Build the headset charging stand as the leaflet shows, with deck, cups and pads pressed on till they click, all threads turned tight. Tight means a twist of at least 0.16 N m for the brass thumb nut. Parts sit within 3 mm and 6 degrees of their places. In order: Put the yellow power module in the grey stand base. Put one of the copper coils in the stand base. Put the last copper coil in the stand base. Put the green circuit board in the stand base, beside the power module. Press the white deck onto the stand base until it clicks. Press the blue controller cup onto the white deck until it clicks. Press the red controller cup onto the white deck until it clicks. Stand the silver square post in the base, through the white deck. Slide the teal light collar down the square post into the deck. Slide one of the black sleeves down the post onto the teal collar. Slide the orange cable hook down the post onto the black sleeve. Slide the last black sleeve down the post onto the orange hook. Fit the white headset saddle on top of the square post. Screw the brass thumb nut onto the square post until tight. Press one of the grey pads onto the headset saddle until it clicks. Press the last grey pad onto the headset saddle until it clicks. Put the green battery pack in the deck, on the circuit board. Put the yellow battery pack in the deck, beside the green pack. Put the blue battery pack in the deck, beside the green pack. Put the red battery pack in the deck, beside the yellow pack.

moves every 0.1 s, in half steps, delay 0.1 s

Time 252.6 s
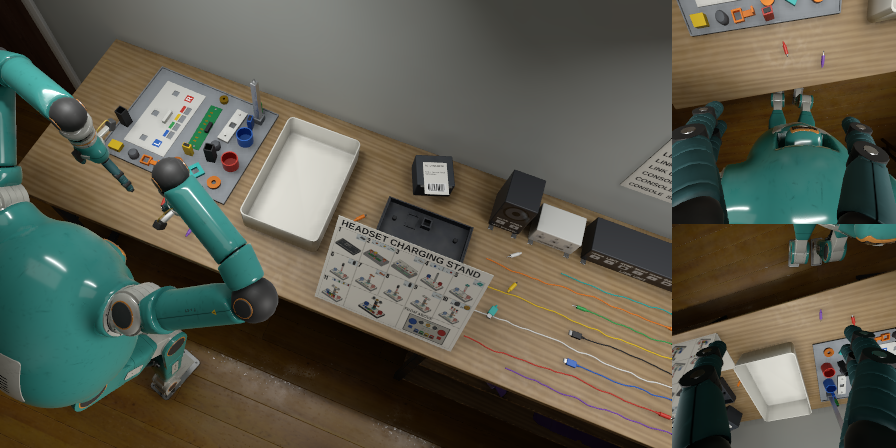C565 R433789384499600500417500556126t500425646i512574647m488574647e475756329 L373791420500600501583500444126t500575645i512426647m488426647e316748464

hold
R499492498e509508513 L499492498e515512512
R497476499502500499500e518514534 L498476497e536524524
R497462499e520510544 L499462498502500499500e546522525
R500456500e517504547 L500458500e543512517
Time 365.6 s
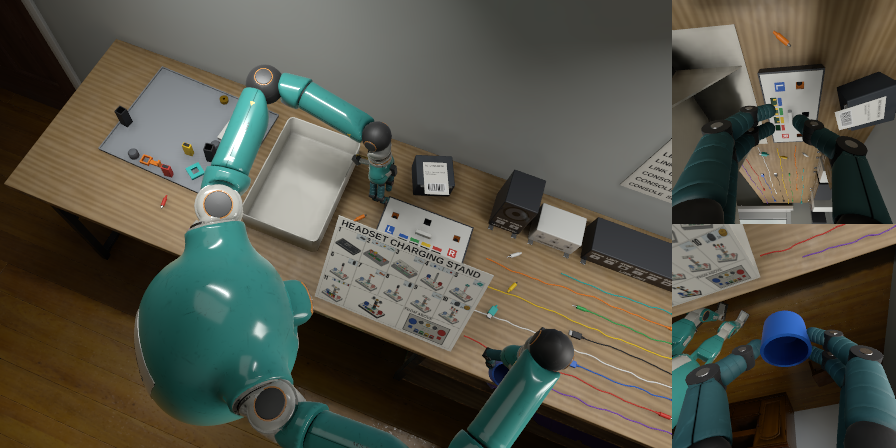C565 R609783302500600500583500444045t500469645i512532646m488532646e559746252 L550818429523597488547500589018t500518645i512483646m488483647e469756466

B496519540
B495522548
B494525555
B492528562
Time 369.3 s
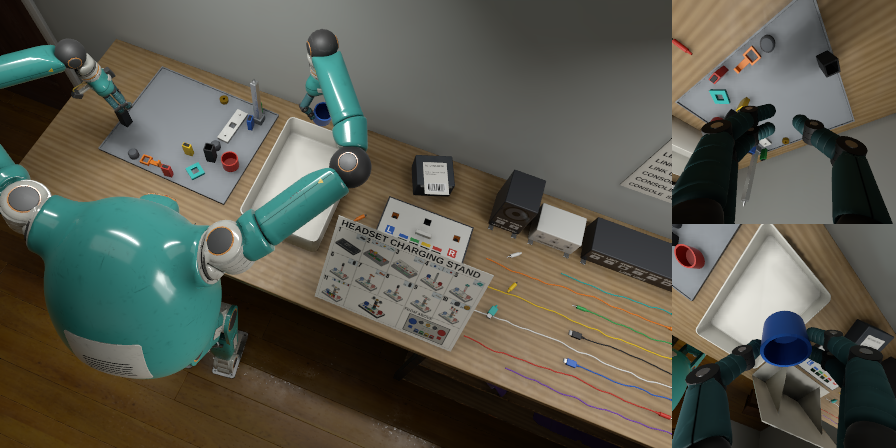C565 R513794469503600495591499541045t500469645i512532647m488532646e527751399 L362818494522597513449500586018t500518645i512483646m488483647e289756444

R583574442489500494500
R585574441491500494500
R585574441491500494500
R585574441491502494500
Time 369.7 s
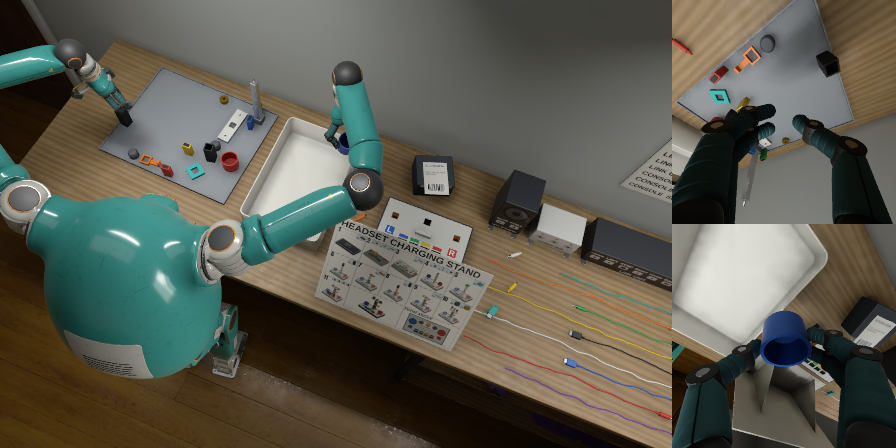C565 R532810456507599487591499541045t500469645i512532647m488532646e532756388 L362818494522597513449500586018t500518645i512483646m488483647e289756444

R583574442491502496500e514508465
R583574442491500496500e510508466
R583574444491500494500
R581574444491502494500
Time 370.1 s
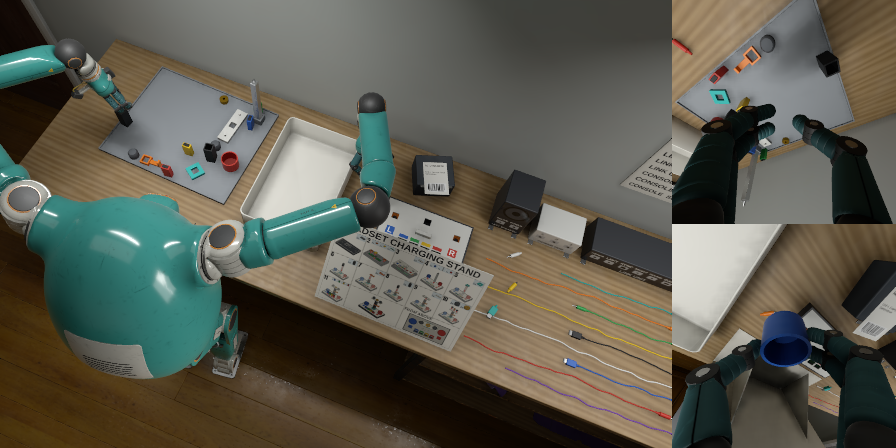C565 R550826443511597480591498540045t500469645i512532646m488532646e535759381 L362818494522597513449500586018t500518645i512483646m488483647e289756444

R578572447491500494500
R568572451493500495500
R543564468495500497500
R521556484
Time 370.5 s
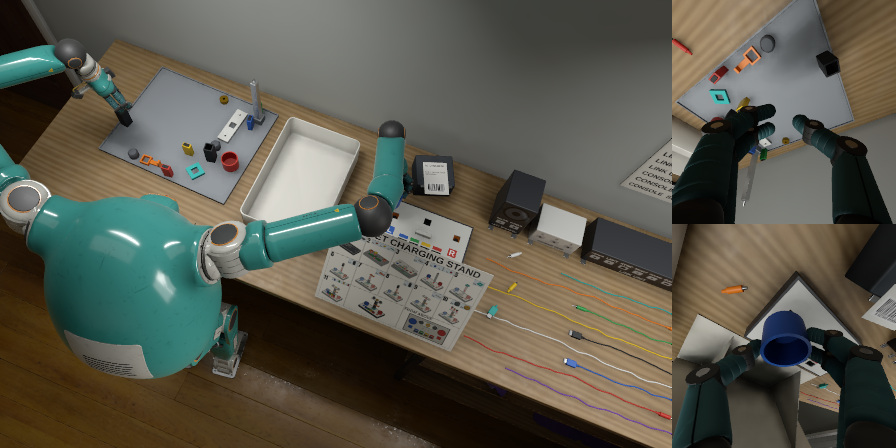C565 R566842432515595474592497540045t500469645i512532647m488532646e536764380 L362818494522597513449500586018t500518645i512483646m488483647e289756444

R506532497
R500510500
hold
hold
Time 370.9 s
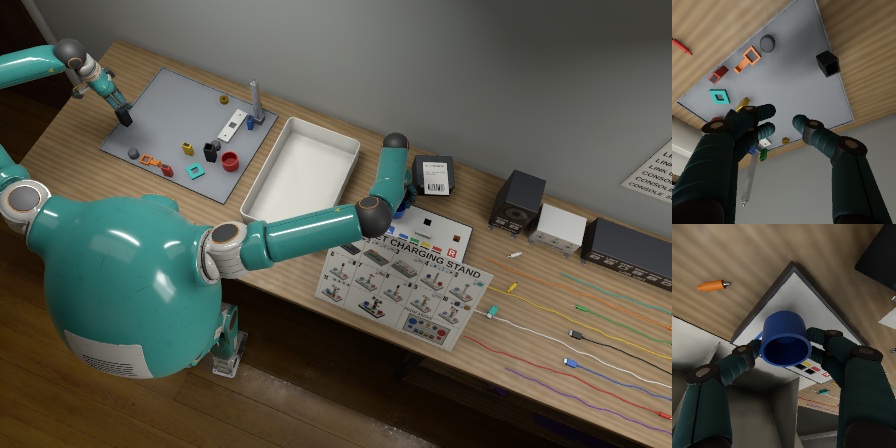C565 R567848431515595473592497540045t500469645i512532647m488532646e536765381 L362818494522597513449500586018t500518645i512483646m488483647e289756444

hold
hold
hold
R498500500
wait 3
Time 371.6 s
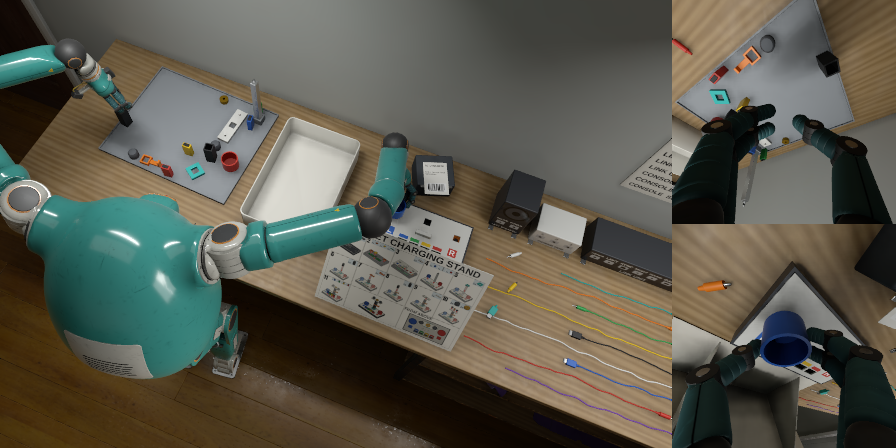C565 R567848431515595473592496540045t500469645i512532646m488532646e536765381 L362818494522597513449500586018t500518645i512483646m488483647e289756444

R506508497
R507518495
R506520497
R502518500
R500510500
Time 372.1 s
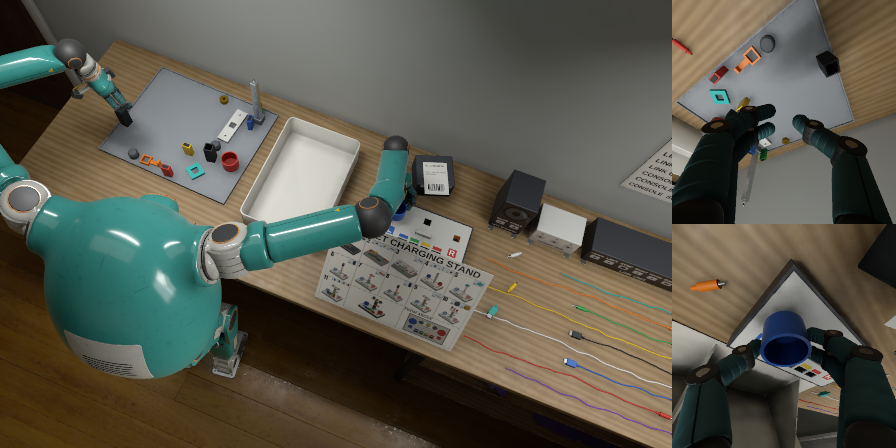C565 R568851430515595473592497540045t500469645i512532647m488532646e536767381 L362818494522597513449500586018t500518645i512483646m488483647e289756444

hold
hold
R500502500
R500504500
R500510500
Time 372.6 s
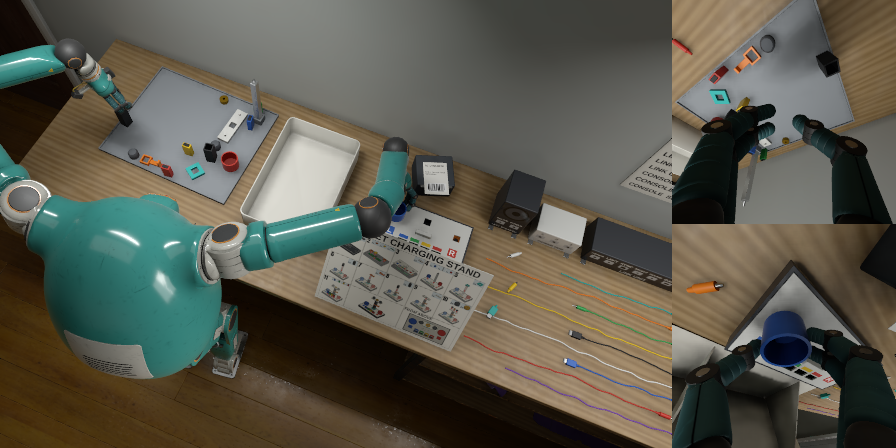C565 R568852430515595473592496540045t500469645i512532646m488532646e536767382 L362818494522597513449500586018t500518645i512483646m488483647e289756444

R500516500
hold
R500504500t500528491i500475492m500475492
hold
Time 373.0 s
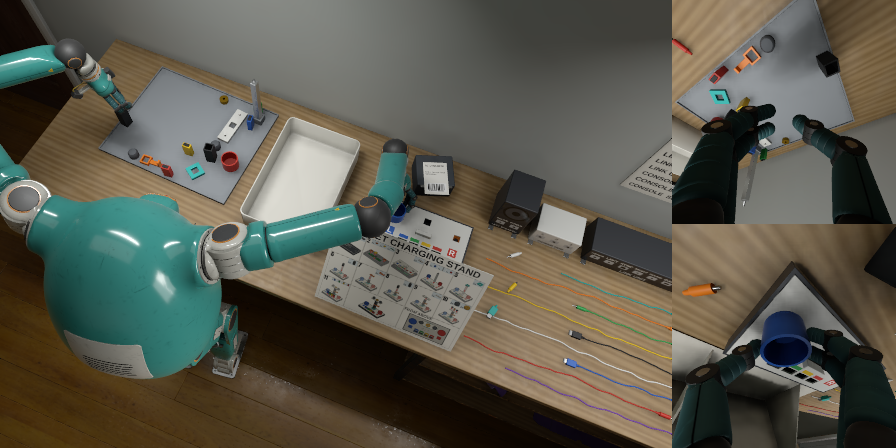C565 R568854430516595473592496540045t500469645i512531646m488531646e536768382 L362818494522597513449500586018t500518645i512483646m488483647e289756444

hold
R500510500
R500518500
R500524500
R500528500
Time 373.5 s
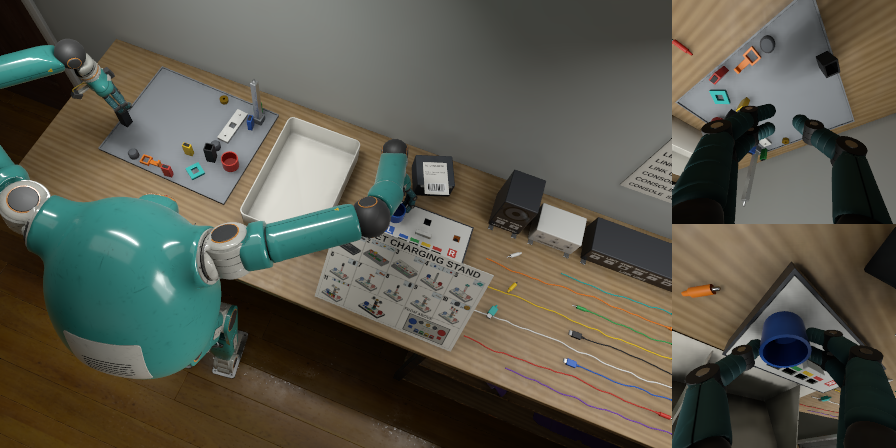C565 R568854430516595474592496540045t500469645i512531646m488531646e536768383 L362818494522597513449500586018t500518645i512483646m488483647e289756444

Rt500530489i500476494m500477494
R498526498
hold
hold
R500508500
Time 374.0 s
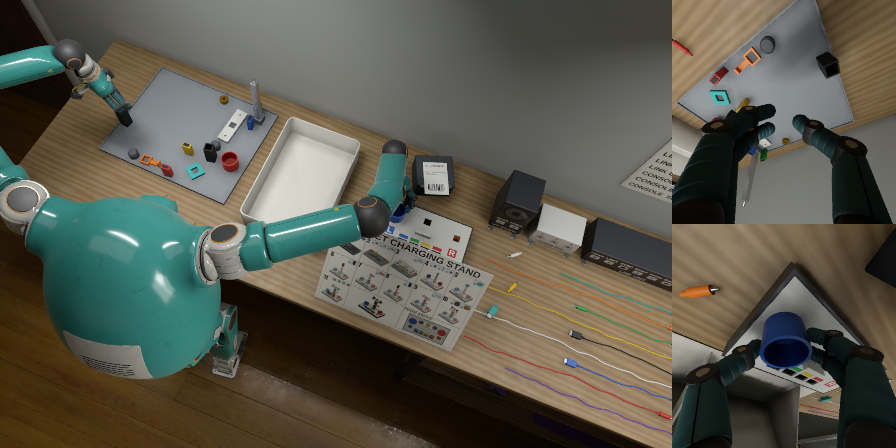C565 R568855430516595474592496540045t500469644i512531646m488531646e536769382 L362818494522597513449500586018t500518645i512483646m488483647e289756444

R500494500
R500494500
hold
hold
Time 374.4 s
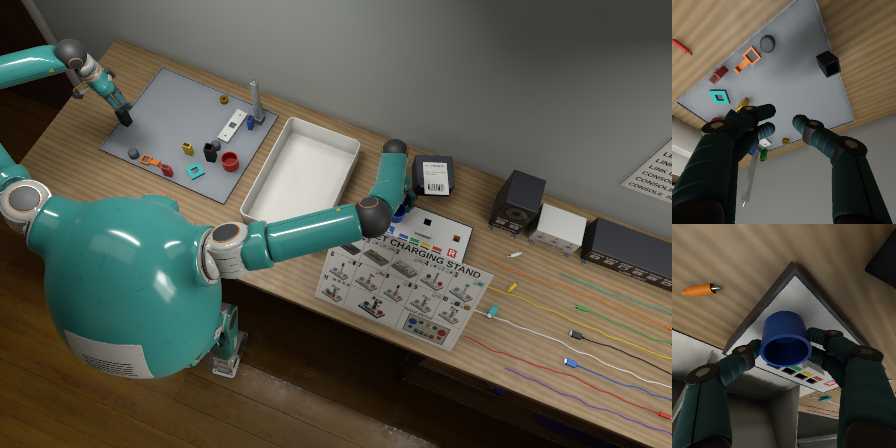C565 R568854430516595473591496540045t500469645i512532646m488531646e537768382 L362818494522597513449500586018t500518645i512483646m488483647e289756444

hold
R500498500t500523493i500481496m500482496
Rt500508498i500494499m500494499
R497482505t500499500i500501500m500501500
R494460509t500498500i500502500m500502500
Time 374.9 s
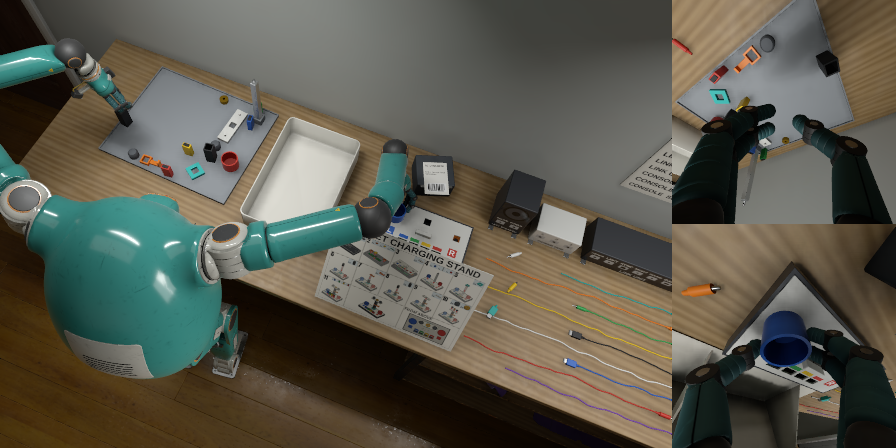C565 R568854430516595474591496540047t500468645i512532647m488532646e536768382 L362817494522597513449500586018t500518645i512483646m488483647e289756444

R491432516t500497500i500503500m500503500
R481422520500504498500t500496500i500505500m500504500
R448436524505524495500t500494500m500504500
R412458531511544492500i500503500m500503500e496474499
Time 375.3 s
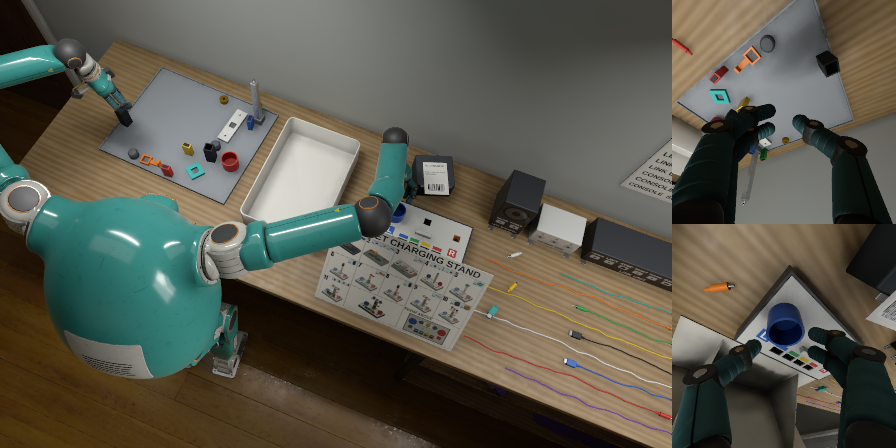C565 R565839434516595474593495537054t500465645i512536647m488536646e536763380 L362818494522597513449500586018t500518645i512483646m488483647e289756444

R387482535514556489500
R377496537516562487500
R374504536516566489500
R377506537517566491500
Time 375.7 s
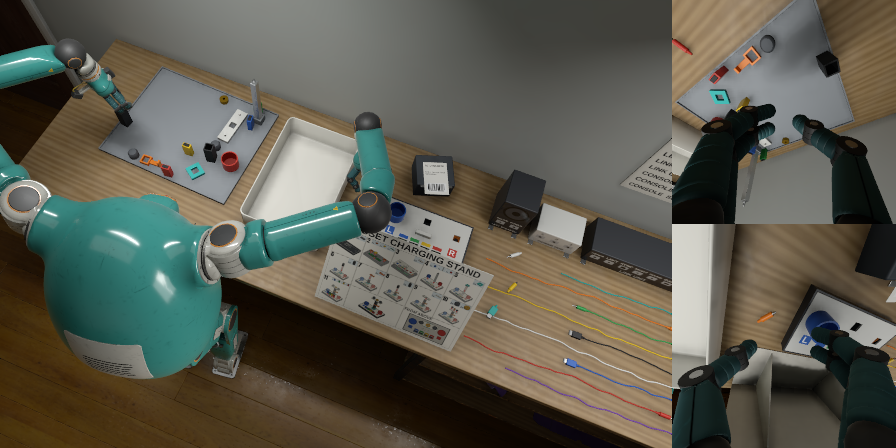C565 R539836442513597479599485495060t500461645i512538647m488538646e535761383 L362818494522597513449500586018t500518645i512483646m488483647e289756444

R377506537515566491500t500499501
R373504538515566493500e483502552
R375504538515568493500e480498555
R377504537515568495500
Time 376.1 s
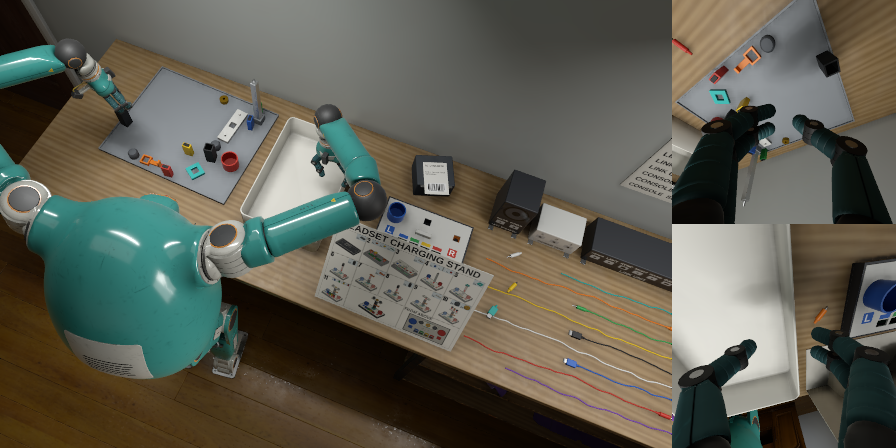C565 R512837450510598484583483447061t500460646i512538647m488538646e531761394 L362817494522597513449500586018t500518645i512483646m488483647e289756444

R375506538513566495500
R373504538513568495500
R375504538512568498500
R375504538512568500500e449504573
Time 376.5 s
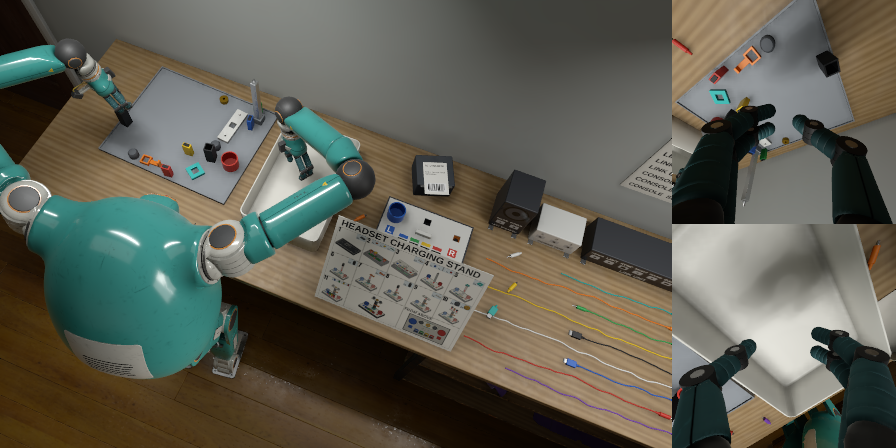C565 R485838459506599490547488412061t500460646i512538647m488538646e524764410 L362818494522597513449500586018t500518645i512483646m488483647e289756444

R375504538512568500500
R377504537512568500500
R375506538510568500500
R377508537511566502500
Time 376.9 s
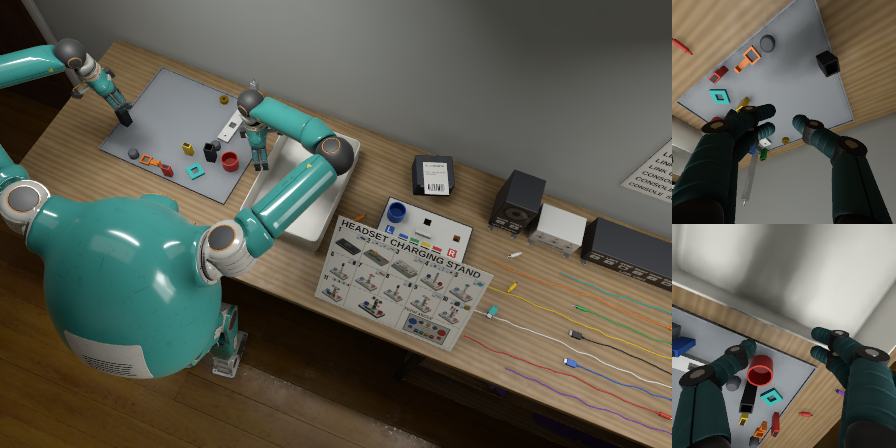C565 R458839467503600495499495400061t500460646i512538647m488538646e509765426 L362818494522597513449500586018t500518645i512483646m488483647e289756444

R390524533509558502500e425514557
R413546524507546503500
R452558513504528501500
R485556505
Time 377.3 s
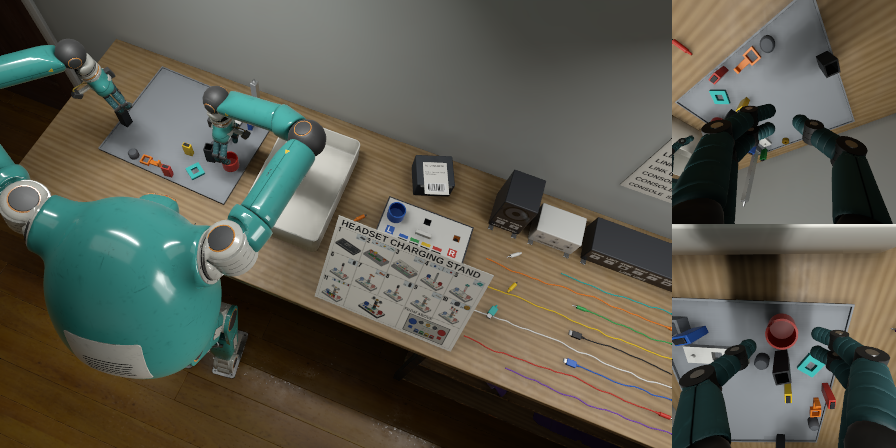C565 R436846473500600499461499408061t500460646i512538647m488538646e496770435 L362818494522597513449500586018t500518645i512483646m488483647e289756444

R500536500
R502514500
hold
R500500500
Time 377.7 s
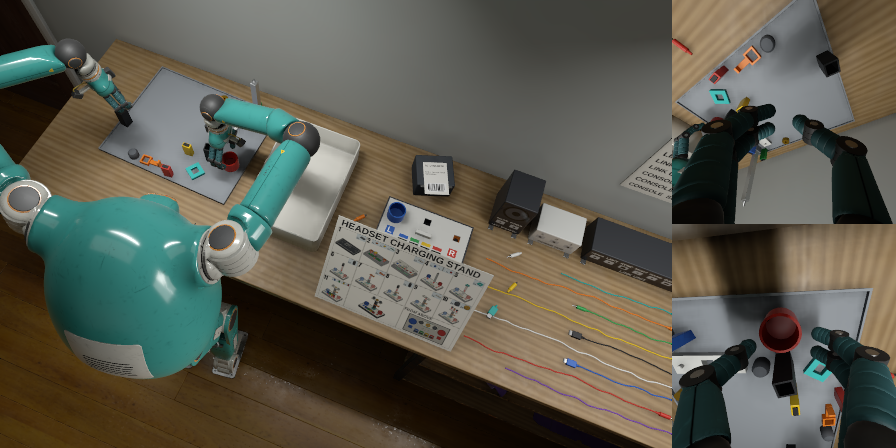C565 R436852474500600500459500409061t500460646i512538647m488538646e495773436 L362818494522597513449500586018t500518645i512483646m488483647e289756444

R502502500
R507514503502500502500
R511528504503500504500
R509532502
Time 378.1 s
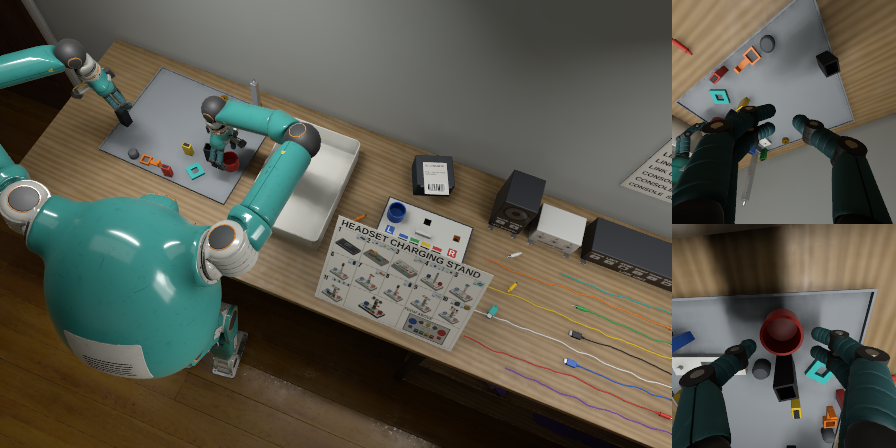C565 R437855474499600501459500409061t500460646i512538647m488538646e496775435 L362818494522597513449500586018t500518645i512483646m488483647e289756444

R504526501
R500514500
R500504500
hold
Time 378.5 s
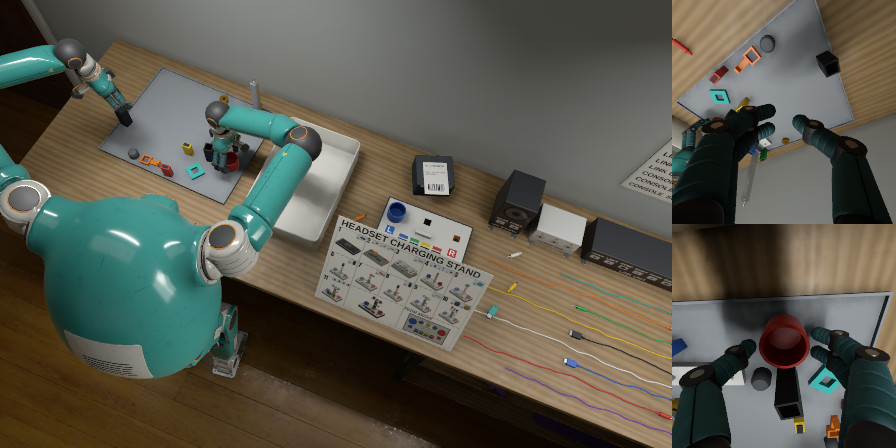C565 R437859474499600501459500409061t500460646i512538647m488538646e496777435 L362818494522597513449500586018t500518645i512483646m488483647e289756444

hold
Rt500508500i500492500m500492500
Rt500503499i500498500m500498500
Rt500513498i500490499m500490499
Rt500505500i500495500m500495500
Rt500499500i500499500
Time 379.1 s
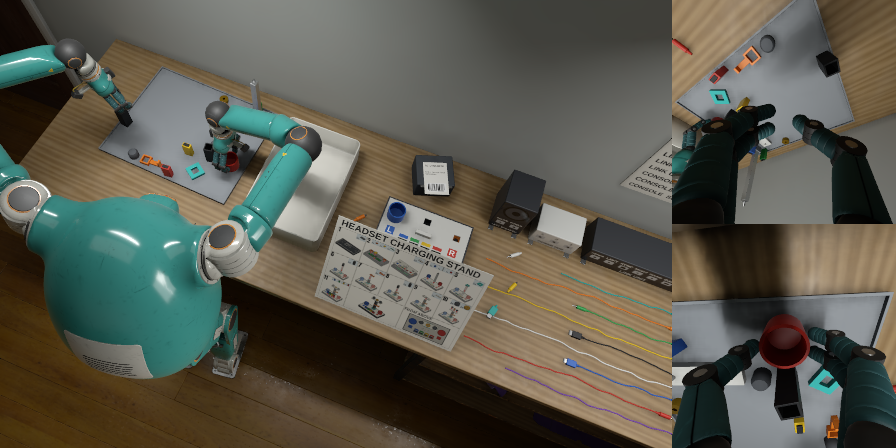C565 R437859474499600501459500409048t500467645i512533646m488532646e496777435 L362818494522597513449500586018t500518645i512483646m488483647e289756444

Rt500510498i500492499m500493499
Rt500523493i500484496m500485496
Rt500532489i500477494m500478494
R500490500t500530489i500477493
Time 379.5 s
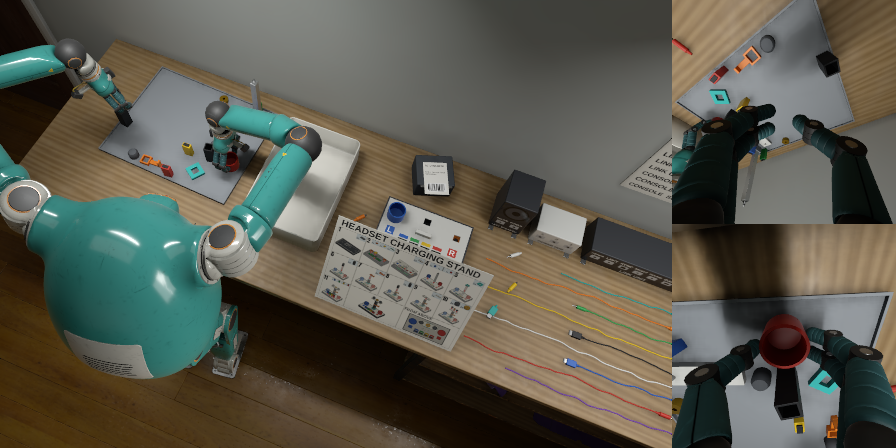C565 R437859474499600501459500409045t500469645i512531647m488531646e497777435 L362818494522597513449500586018t500518645i512483646m488483647e289756444

R500474500t500530489i500475493m500476493
R500450500
R500428500t500529489i500476493
R508408499500504500500
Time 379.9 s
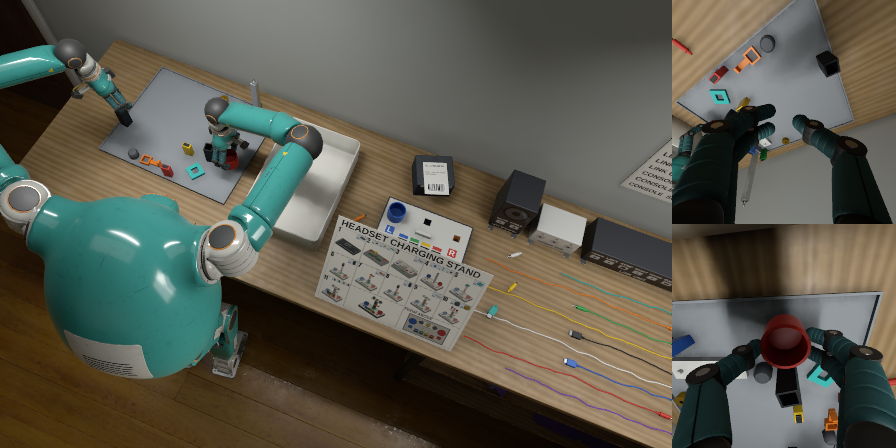C565 R437851474499600501459500409045t500469645i512531646m488531646e498771434 L362818494522597513449500586018t500518645i512483646m488483647e289756444

R524394498500512500500
R553404492498528500500e540440466
R593438485498546498500t500528490m500477493
R620466479498560498500
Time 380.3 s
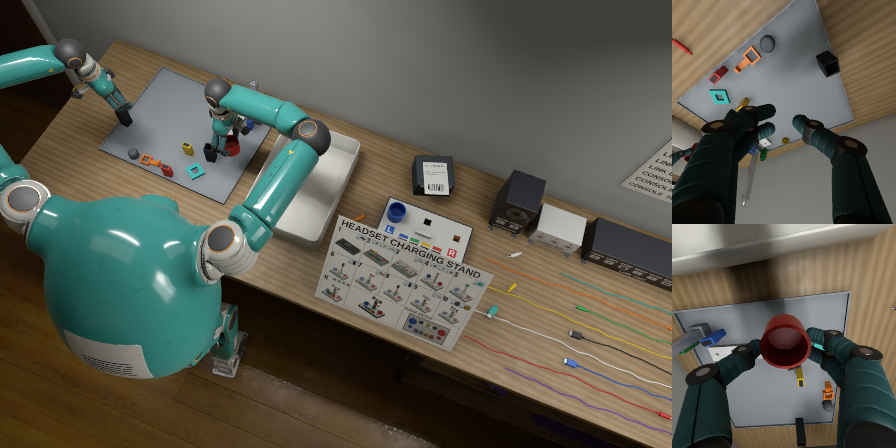C565 R446831473499600501446500416045t500469645i512531646m488531646e507760427 L362818494522597513449500586018t500518645i512483646m488483647e289756444

R627472480500564500500
R627474480500564500500
R625474481498564498500
R624474479498564498500e547482424
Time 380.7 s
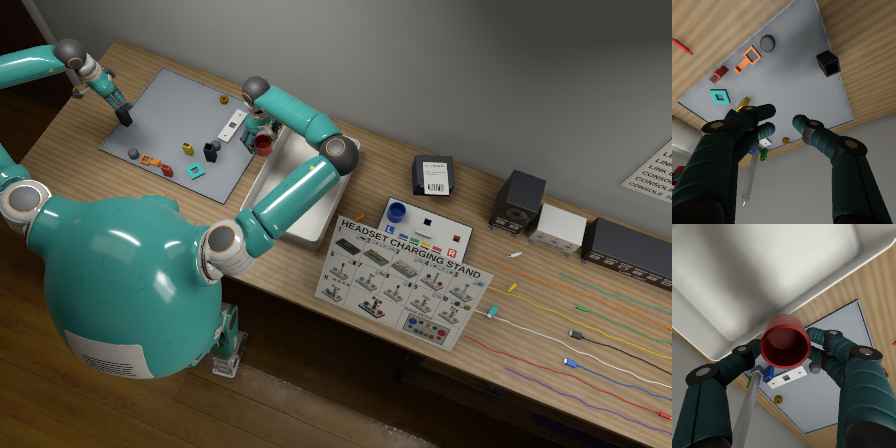C565 R473825468499600501413500450045t500469645i512531646m488531646e522757410 L362818494522597513449500586018t500518645i512483646m488483647e289756444

R621478481500562498500e538482430
R597494484500550498500
R559526489498530498500
R528530497500514498500
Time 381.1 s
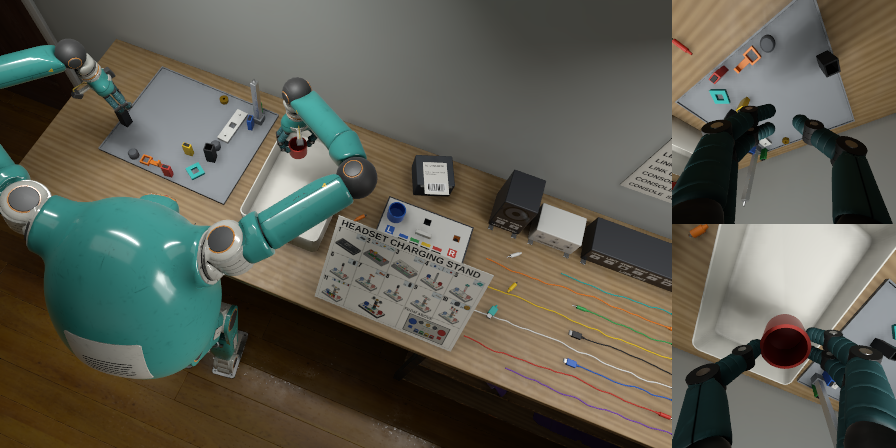C565 R496822464500600500401500489045t500469645i512531646m488531646e528756398 L362818494522597513449500586018t500518645i512483646m488483647e289756444

R508518500
hold
hold
R500500500500500500500
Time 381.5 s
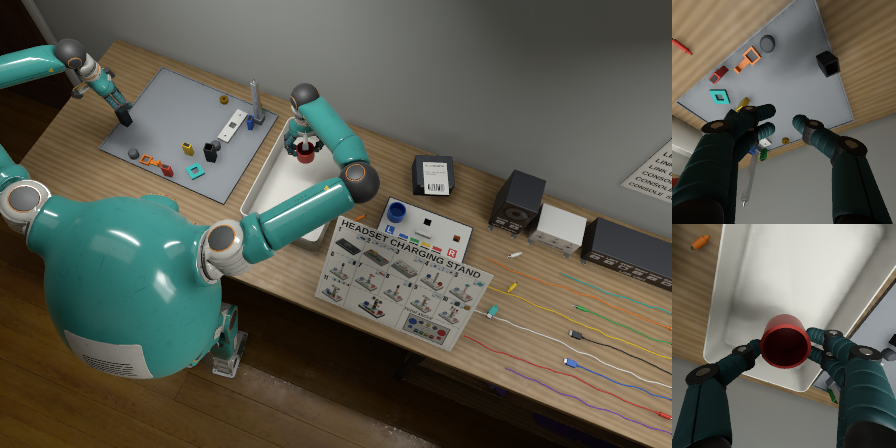C565 R498826464500600500400500492045t500469645i512531646m488531646e529756398 L362818494522597513449500586018t500518645i512483646m488483647e289756444

B500497498
B501492495
B501486491
B501480488
B501475485
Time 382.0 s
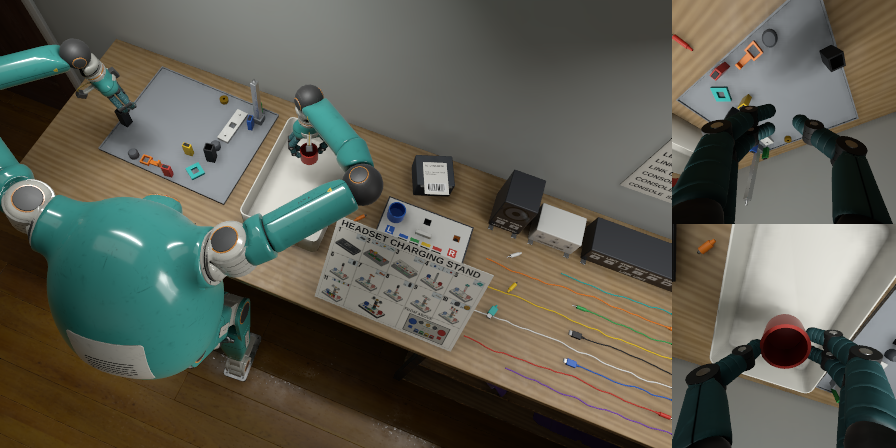C565 R504826462500600500400500494045t500469645i512531646m488531646e535756394 L368818494523597513450500587018t500518645i512483646m488483647e296756446

B502470482
B502468481
B502465479
B502465478
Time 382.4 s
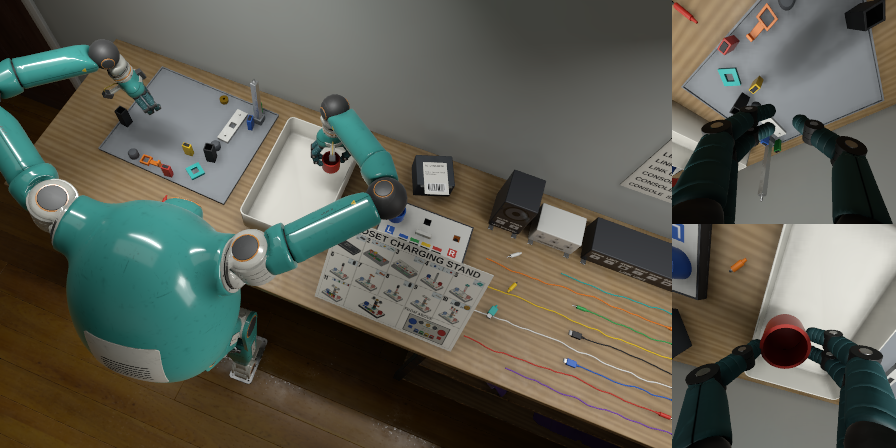C565 R522826454500600500400500499045t500469645i512531646m488531646e550756384 L389818494523597511455500589018t500518645i512483646m488483647e315756449

B502464478
B501465479
B501467480
B502470482
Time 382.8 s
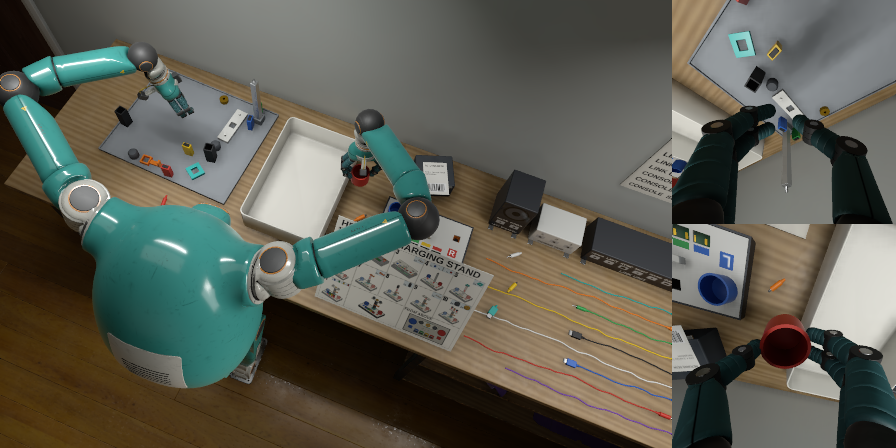C565 R543826443500600500400500506045t500469645i512531646m488531646e566756372 L413818492524597510461500592018t500518645i512483646m488483647e336756452

B502474484
B501479487
B501484490
B501489493
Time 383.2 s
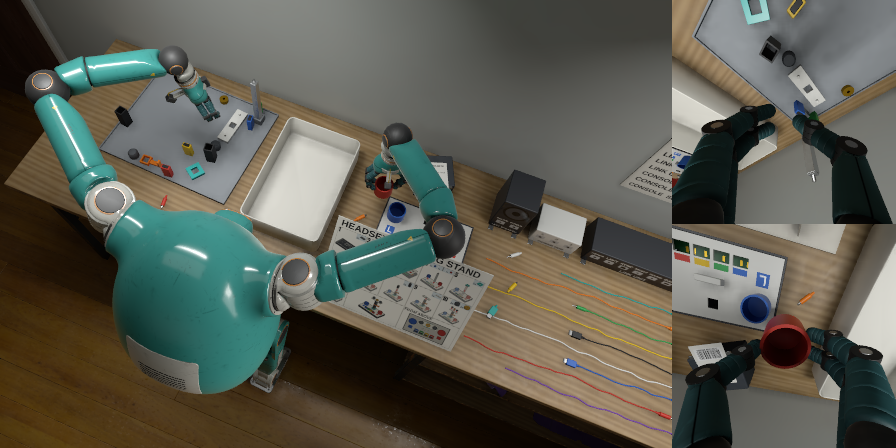C565 R558826435500600500401500511045t500469645i512531646m488531646e576756364 L429818489524597509465500594018t500518645i512483646m488483647e349756453

hold
hold
hold
hold
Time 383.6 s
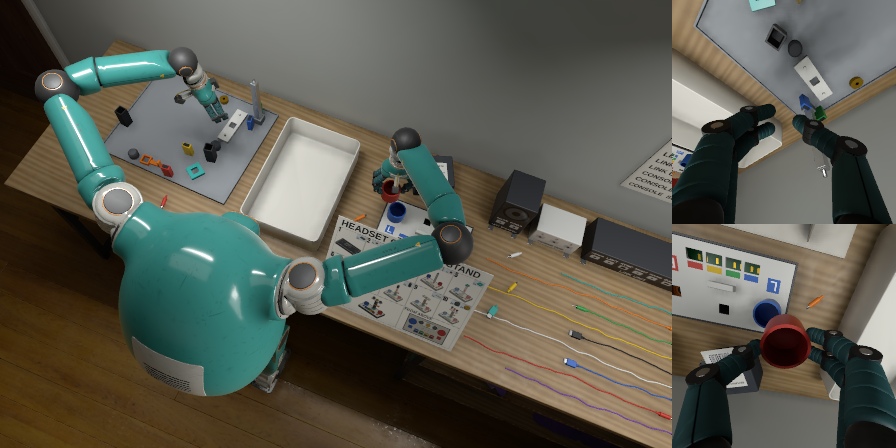C565 R560826434500600500401500511045t500469645i512531646m488531646e577756363 L432818489524597509466500594018t500518645i512483646m488483647e351756454

hold
hold
hold
hold
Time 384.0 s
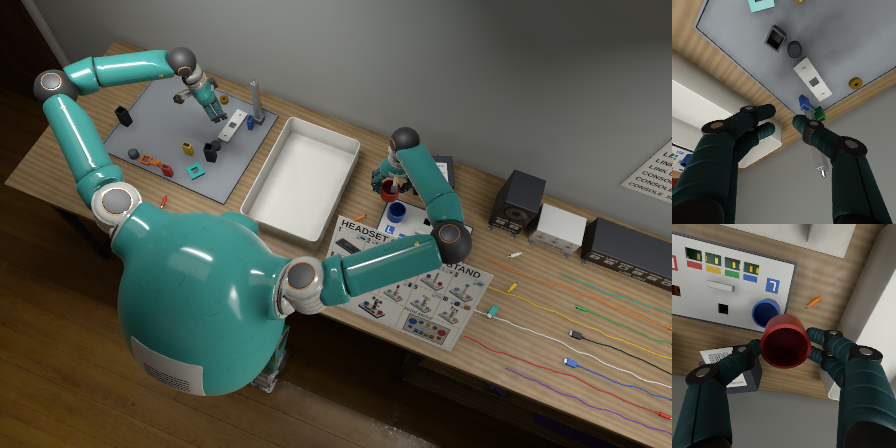C565 R560826434500600500401500511045t500469645i512531646m488531646e577756363 L432818489524597509466500594018t500518645i512483646m488483647e351756454

L511494517t500506500i500495500m500495500
L525486535
L540478553t500504500
L549474569
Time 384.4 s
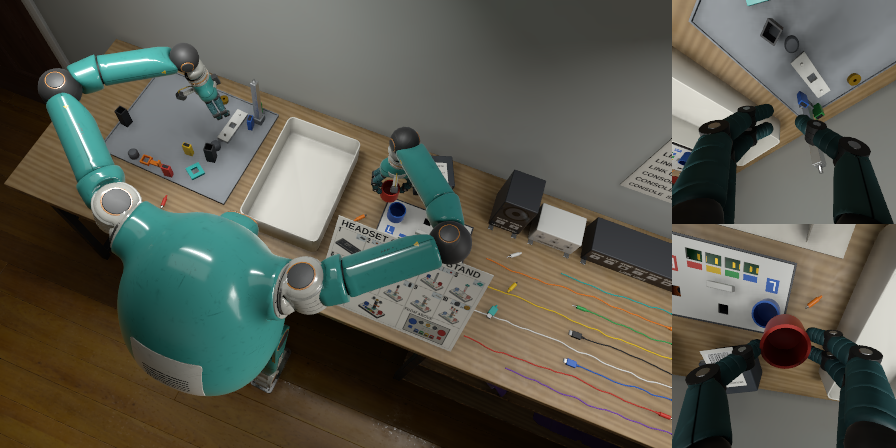C565 R560826434500600500401500511045t500469645i512531646m488531646e577756363 L436816494524597508466500594027t500523645i512479646m488479647e357756457

L557470579
L559468584
L558472580
L552482572
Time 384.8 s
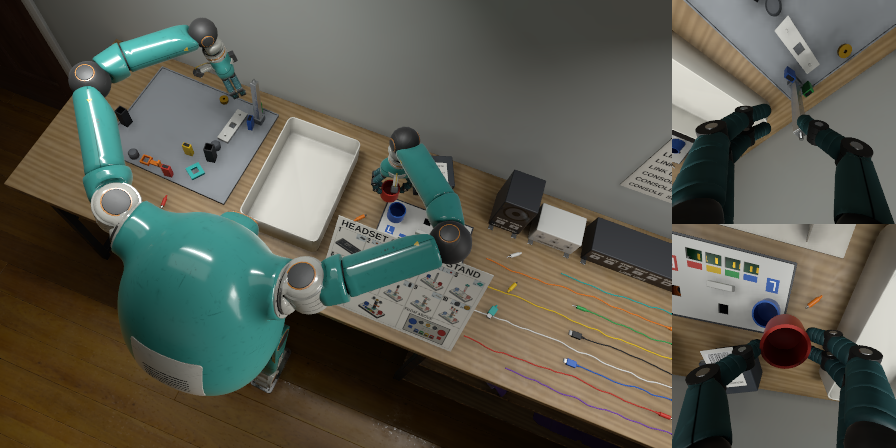C565 R560826434500600500401500511045t500469645i512531646m488531646e577756363 L448809511525597508466501594028t500523645i512478646m488478647e376758464

L534506549
L517528526
L504526509
hold
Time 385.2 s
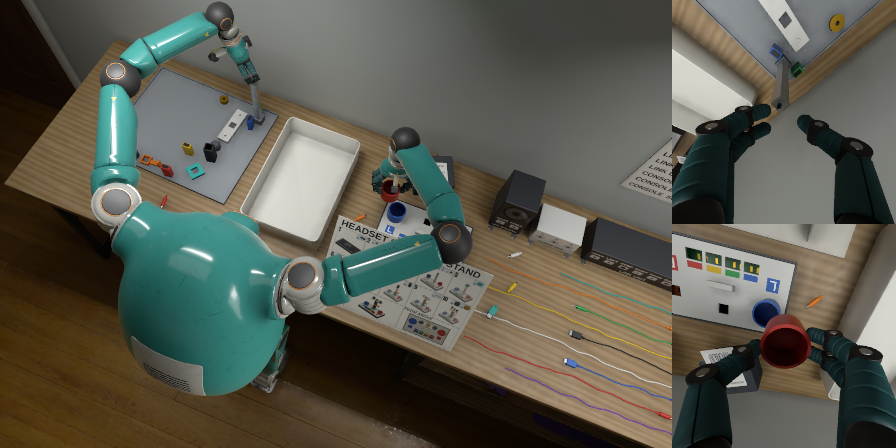C565 R560826434500600500401500511045t500469645i512531646m488531646e577756363 L454811520524597508466501594028t500523645i512478646m488478647e385760466

hold
hold
L501516497500502500500
L503532497498506501500
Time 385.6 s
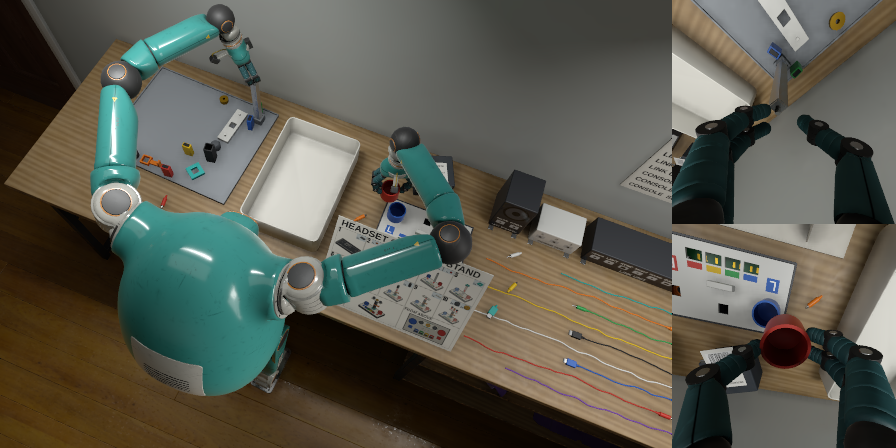C565 R560826434500600500401500511045t500469645i512531646m488531646e577756363 L454812520525597509466500594028t500523645i512478646m488478647e385761466

L503542497
L502538499
L501534497
L501524497
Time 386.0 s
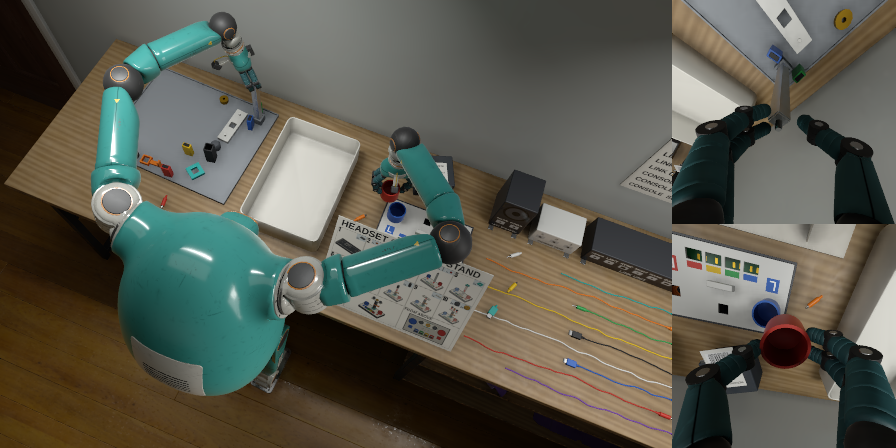C565 R560826434500600500401500511045t500469645i512531646m488531646e577756363 L455820520524597507469501595028t500523645i512478646m488478647e385765467

L500512500
hold
L500502500
hold
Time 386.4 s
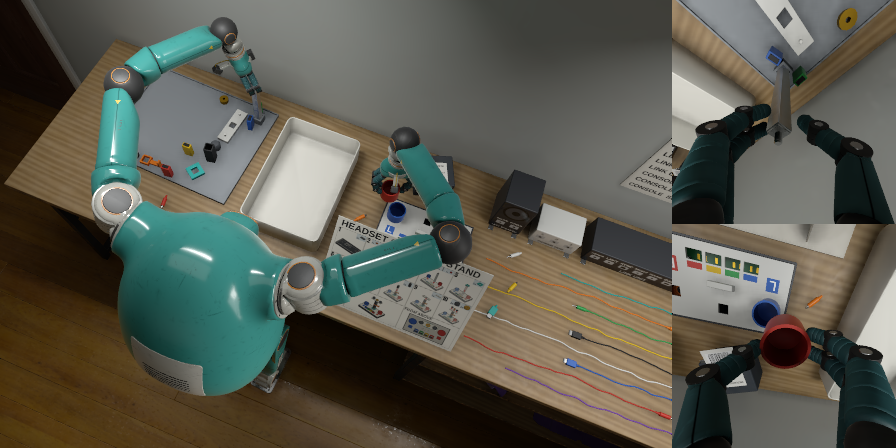C565 R560826434500600500401500511045t500469645i512531646m488531646e577756363 L455822520524597507469501595028t500523645i512478646m488478647e385766467

Lt500496500i500504500m500504500
Lt500488500i500512500m500512500
Lt500495499i500504499m500504499
Lt500498500i500502500m500502500
Lt500493497i500505498m500505498
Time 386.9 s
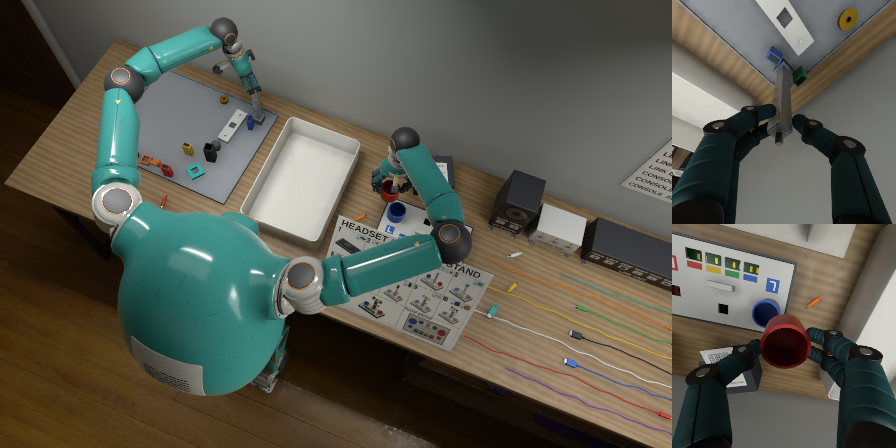C565 R560826434500600500401500511045t500469645i512531646m488531646e577756363 L455822520524597507469501595018t500518646i512483647m488483647e385766467

Lt500485494i500512496m500512496
Lt500478490i500517493m500517493
hold
R504500499 L500496500
